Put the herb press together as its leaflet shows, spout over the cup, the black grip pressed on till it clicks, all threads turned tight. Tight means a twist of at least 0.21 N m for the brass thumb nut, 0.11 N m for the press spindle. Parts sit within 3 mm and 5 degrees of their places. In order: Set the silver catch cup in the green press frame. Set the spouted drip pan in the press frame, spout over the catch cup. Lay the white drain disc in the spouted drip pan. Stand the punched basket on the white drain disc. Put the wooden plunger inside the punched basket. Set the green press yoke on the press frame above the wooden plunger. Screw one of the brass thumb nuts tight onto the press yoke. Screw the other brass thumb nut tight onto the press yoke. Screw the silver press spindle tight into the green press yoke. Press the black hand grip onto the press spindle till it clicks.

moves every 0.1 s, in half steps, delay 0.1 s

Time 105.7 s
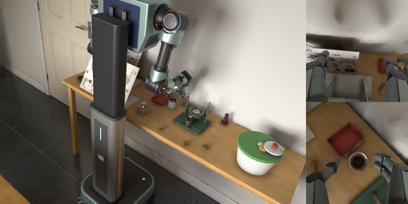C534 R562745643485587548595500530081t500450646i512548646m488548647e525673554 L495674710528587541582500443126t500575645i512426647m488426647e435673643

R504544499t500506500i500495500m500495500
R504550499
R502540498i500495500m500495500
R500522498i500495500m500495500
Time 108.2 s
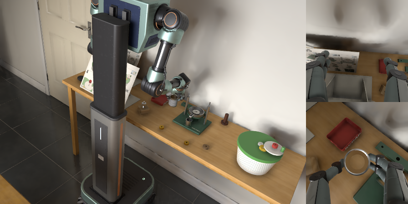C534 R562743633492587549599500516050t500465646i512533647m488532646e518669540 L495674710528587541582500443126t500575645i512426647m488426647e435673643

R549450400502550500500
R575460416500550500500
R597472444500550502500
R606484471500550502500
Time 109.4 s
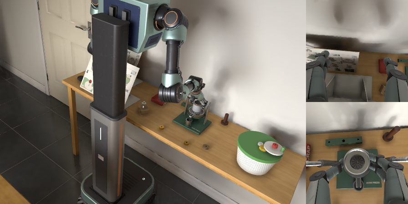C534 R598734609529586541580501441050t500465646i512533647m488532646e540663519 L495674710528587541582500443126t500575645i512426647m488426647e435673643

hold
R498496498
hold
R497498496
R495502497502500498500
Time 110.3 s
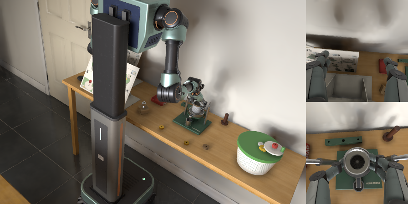C534 R597735608531585542580500441050t500465646i512533647m488532646e538663519 L495673710528587541582500443126t500575645i512426647m488426647e435673643

R498506498
R500506498
R500508498
R498508500
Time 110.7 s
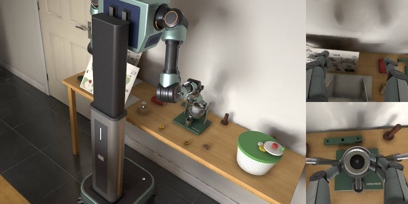C534 R597737608531585542580500441050t500465646i512533647m488532646e538663520 L495674710528587541582500443126t500575645i512426647m488426647e435673643

R498506500
hold
R498498498
hold
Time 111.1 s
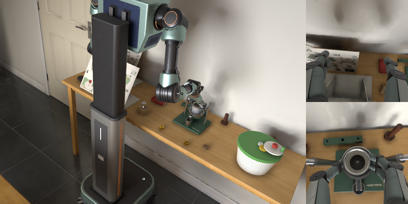C534 R597739608532585542580500441050t500465646i512533646m488532646e538664521 L495673710528587541582500443126t500575645i512426647m488426647e435673643

R499498496
hold
hold
hold
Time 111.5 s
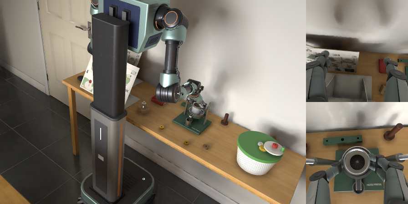C534 R597738608531585542580500441050t500465646i512533647m488532646e538664520 L495674710528587541582500443126t500575645i512426647m488426647e435673643

Rt500513497i500490498m500491498
Rt500504500i500497500m500497500
Rt500499500i500501500m500501500
Rt500498500i500502500m500502500
Rt500497500i500503500m500503500
Rt500496500i500505500m500505500
Rt500495500i500505500m500506500
Rt500497500
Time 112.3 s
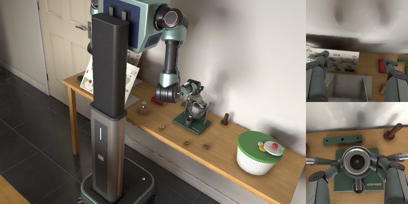C534 R597738608531585542580500441057t500461646i512536647m488536646e538664520 L495673710528587541582500443126t500575645i512426647m488426647e435673643

hold
hold
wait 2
R498490498
R498460498
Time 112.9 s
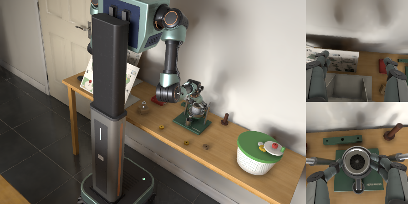C534 R597738608531585542580500441064t500459646i512540647m488540646e538664520 L495673710528587541582500443126t500575645i512426647m488426647e435673643

R500428498500504500500
R502402500498514502500
R515394501495524505500
R547416503495528505500
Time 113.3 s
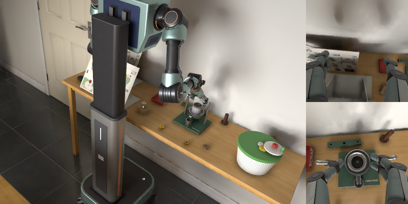C534 R597725608533585540578500437064t500459646i512540647m488540646e541661516 L495673710528587541582500443126t500575645i512426647m488426647e435673643

R582452504495530505500
R603498504495528505500
R609530503496528503500
R611544502498530502500
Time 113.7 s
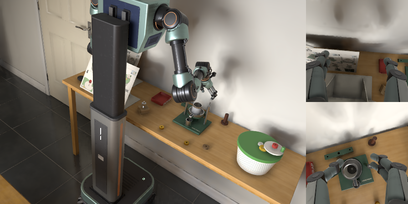C534 R612715608537588530563500423064t500459646i512540647m488540646e558660519 L495673710528587541582500443126t500575645i512426647m488426647e435673643

R605546504500530502500
R603548504499528504500
R594550502497526507500
R578556503495524507500
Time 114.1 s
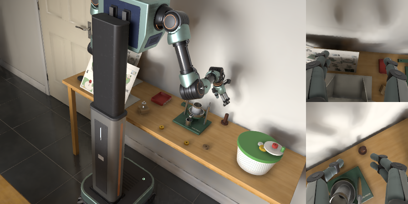C534 R636725609539590521545501411064t500459646i512540647m488540646e568663532 L495673710528587541582500443126t500575645i512426647m488426647e435673643

R551556502495520507500
R525552501497514507500
R506542499
R496522499500502500500
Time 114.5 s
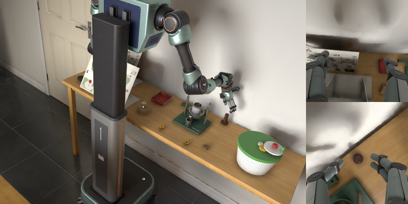C534 R648736609537592513532500405064t500459646i512540647m488540646e573665547 L495674710528587541582500443126t500575645i512426647m488426647e435673643

hold
R498498498500500500500
hold
R498504500t500505500i500495500m500495500
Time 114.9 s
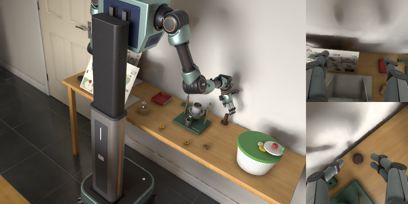C534 R648740609536593512531500405064t500459646i512540647m488540646e572666548 L495673710528587541582500443126t500575645i512426647m488426647e435673643

R500524500498500500500
R500542498t500505500i500495500m500495500
R498548498t500505500i500495500m500495500
R498538498t500505500i500495500m500495500
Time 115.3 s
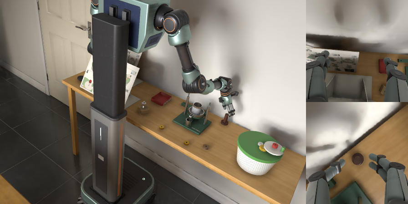C534 R648744609535593511531500405057t500462646i512536647m488537646e572666551 L495673710528587541582500443126t500575645i512426647m488426647e435673643

R498520498t500505500i500495500m500495500
Rt500506500i500495500m500495500
Rt500506500i500495500m500495500
Rt500506500i500495500m500495500
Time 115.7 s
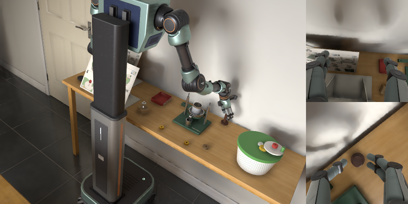C534 R648751609536593511531500405046t500468646i512531647m488531647e572667554 L495673710528587541582500443126t500575645i512426647m488426647e435673643

Rt500506500i500495500m500495500
Rt500506500i500495500m500495500
Rt500506500i500495500m500495500
Rt500506500i500495500m500495500
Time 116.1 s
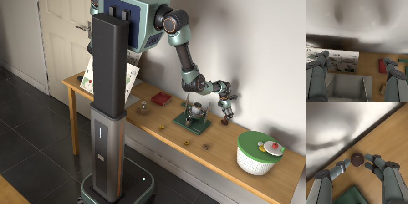C534 R648751609536593511531500405033t500475646i512525647m488525646e572667554 L495673710528587541582500443126t500575645i512426647m488426647e435673643

Rt500506500i500495500m500495500
Rt500506500i500495500m500495500
Rt500506500i500495500m500495500
Rt500506500i500495500m500495500
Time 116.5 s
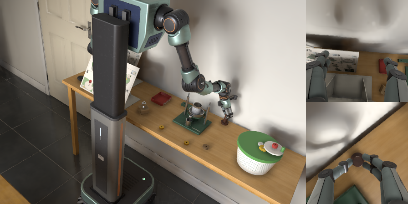C534 R648751609536593511531500405022t500481646i512520647m488521646e572667554 L495673710528587541582500443126t500575645i512426647m488426647e435673643

Rt500501499i500499499m500495500
Rt500506497i500496498m500497499
Rt500512494i500491496m500493497
Rt500516493i500488496m500491496
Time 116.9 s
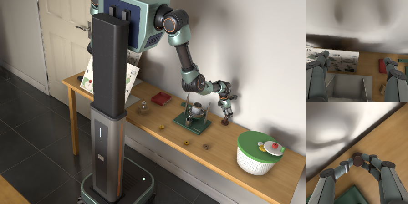C534 R648750609536593511531500405017t500483647i512519647m488517647e572667554 L495673710528587541582500443126t500575645i512426647m488426647e435673643

Rt500513495i500490497m500493497
R498498500
Rm500493497
Rm500492497
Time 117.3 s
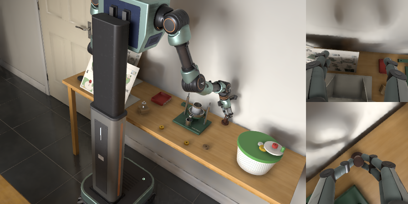C534 R648751609536593511531500405015t500486645i512518646m488517646e572667554 L495673710528587541582500443126t500575645i512426647m488426647e435673643

hold
Ri500489496m500491497
Rt500513495
Ri500488496
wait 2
R488464500t500514494m500490497
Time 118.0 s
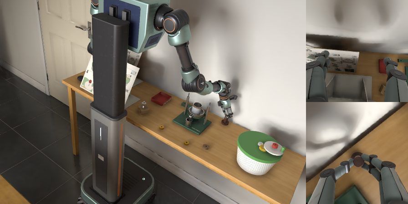C534 R648751609536593511531500405015t500486645i512518646m488517646e572667554 L495673710528587541582500443126t500575645i512426647m488426647e435673643

R474430503501496496500i500487496
R448412506504490491500t500515494
R422410507506486489500t500516493i500486495m500489496
R405412507504484491500
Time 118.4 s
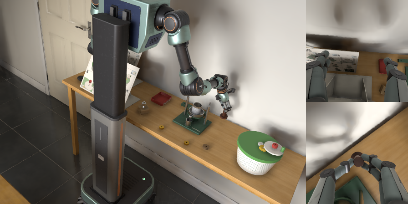C534 R641737610539591515535500406014t500486645i512518647m488517646e568667545 L495674710528587541582500443126t500575645i512426647m488426647e435673643

R403416505503484495500
R400422502502484498500
R399428496500484500500
R393440485499484504500
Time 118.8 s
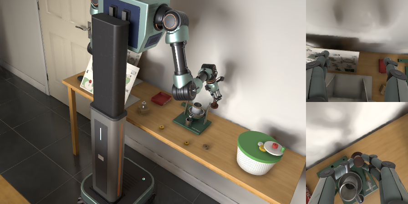C534 R620720611540589521546500411014t500486645i512518647m488517646e558667532 L495674710528587541582500443126t500575645i512426647m488426647e435673643

R391456477497484507500
R397476474494486509500
R411496475494488509500
R437514482495492507500
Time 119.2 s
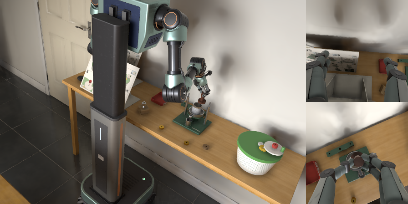C534 R599712607534592522555500417014t500486645i512518647m488517646e545665524 L495673710528587541582500443126t500575645i512426647m488426647e435673643

R463524487497496505500
R485518495498498502500
R496506499
hold
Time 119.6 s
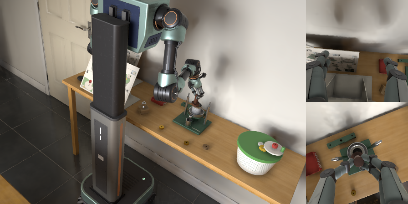C534 R592716605530593521558500418014t500486645i512518647m488517646e535665523 L495674710528587541582500443126t500575645i512426647m488426647e435673643

hold
R510500508496500501500
R520502518492500502500
R523502524492498502500
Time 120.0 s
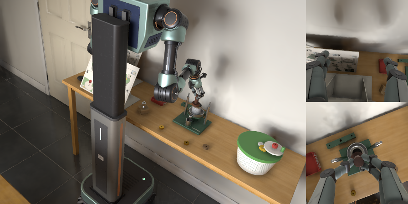C534 R593716606530593520558499418014t500486645i512518647m488517646e536666525 L495673710528587541582500443126t500575645i512426647m488426647e435673643

R520504520494498501500
R513502512496500501500
R502498502
hold
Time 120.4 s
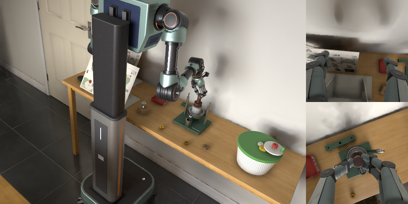C534 R597717610529594516558496419014t500486645i512518647m488517646e539669532 L495674710528587541582500443126t500575645i512426647m488426647e435673643

hold
hold
R500504500
R498508500
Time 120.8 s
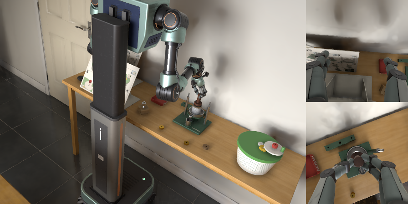C534 R597717609529594516558496419014t500486645i512518647m488517646e539669532 L495673710528587541582500443126t500575645i512426647m488426647e435673643

R498510498
R497508496
R497508496
R498508498
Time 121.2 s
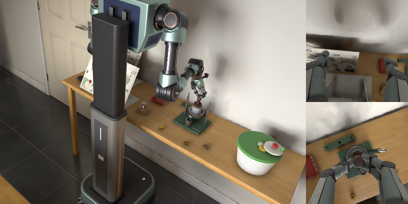C534 R597719609529594516558496419014t500486645i512518647m488517646e538669533 L495674710528587541582500443126t500575645i512426647m488426647e435673643

R500510498
R500510500
R500510498
R498508498
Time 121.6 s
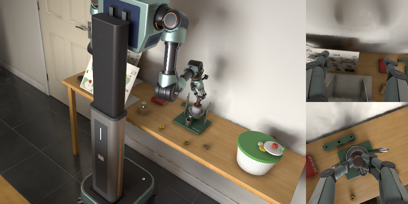C534 R597722609529594516558496419014t500486645i512518647m488517646e537670533 L495674710528587541582500443126t500575645i512426647m488426647e435673643

R498508498
R498508498
R500510498
R500510498
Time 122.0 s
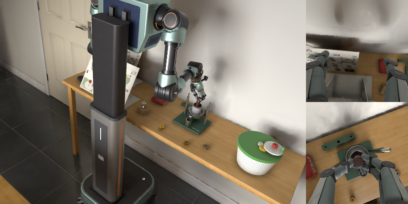C534 R597724609529594516558496419014t500486645i512518647m488517646e536670533 L495674710528587541582500443126t500575645i512426647m488426647e435673643

R498508498
R498508498
R498510498
R498510498
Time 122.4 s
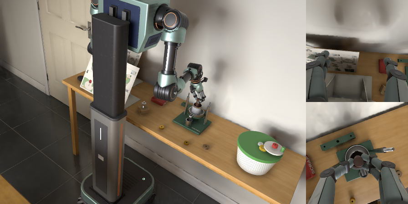C534 R597726609529594516558496419014t500486645i512518647m488517646e536670534 L495674710528587541582500443126t500575645i512426647m488426647e435673643

R500508498
R500508498t500515494m500488496
R500510498
R498510500
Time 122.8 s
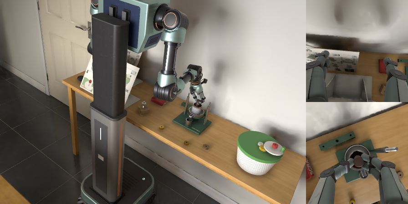C534 R597728609529594516558496419014t500486645i512518647m488517646e536670534 L495674710528587541582500443126t500575645i512426647m488426647e435673643

R498508500
R498508498
R500508498
R500508498
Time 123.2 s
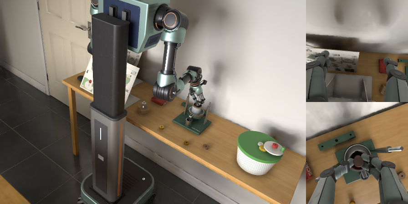C534 R596731609529594516558496419014t500486645i512518646m488516646e535670535 L495674710528587541582500443126t500575645i512426647m488426647e435673643

R500510498
R498510498
R498498498
R500498498500500500500
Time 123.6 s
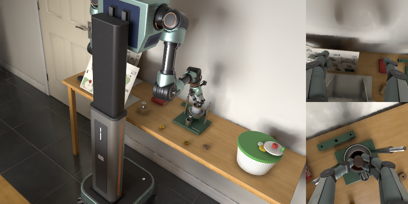C534 R597732610530594516558496419014t500486645i512518646m488516646e535670535 L495673710528587541582500443126t500575645i512426647m488426647e435673643

hold
hold
R497498496
hold
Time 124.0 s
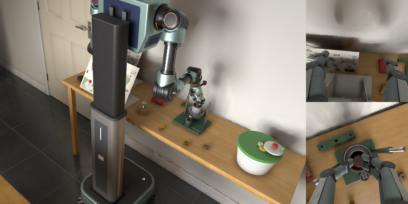C534 R597732610529594516558496419014t500486646i512518646m488516646e535670535 L495674710528587541582500443126t500575645i512426647m488426647e435673643

Rt500511496i500490497m500492497
Rt500503499i500497499m500498499
Rt500499500i500501500m500501500
Rt500498500i500502500m500502500
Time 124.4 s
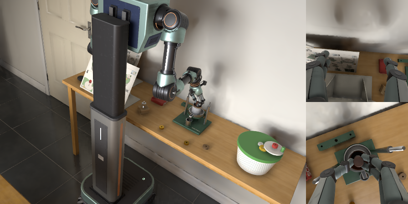C534 R597732609529594516558496419016t500485646i512519647m488517646e535670534 L495674710528587541582500443126t500575645i512426647m488426647e435673643

Rt500497500i500503500m500503500
Rt500495500i500504500m500505500
Rt500491499i500506499m500507500
Rt500493500i500503500m500504501
Ri500501500m500502500
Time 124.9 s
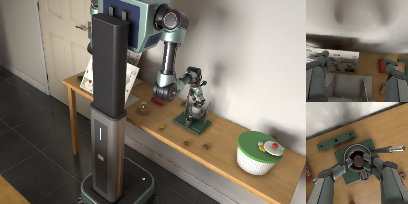C534 R597732609529594516558496419026t500480646i512523647m488522646e535670534 L495674710528587541582500443126t500575645i512426647m488426647e435673643

Ri500499500
Rt500499500
hold
R498494498
R498480498
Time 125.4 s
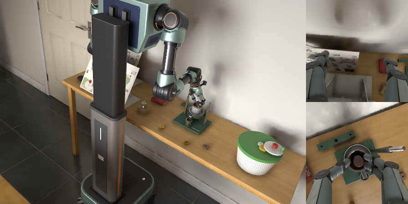C534 R597732609529594516558496419031t500475646i512524646m488523646e535670534 L495674710528587541582500443126t500575645i512426647m488426647e435673643

R498468498
R500462498
R500464498
R500478498
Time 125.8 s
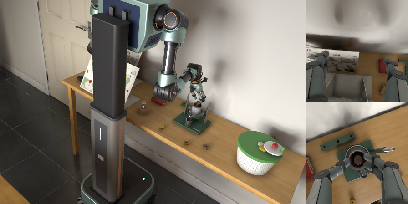C534 R597725609530594516558496419032t500475646i512524646m488524646e536670533 L495674710528587541582500443126t500575645i512426647m488426647e435673643

hold
hold
R498498502500496500500t500499500i500501500m500501500
R502496520498476502500t500494500i500506500m500506500
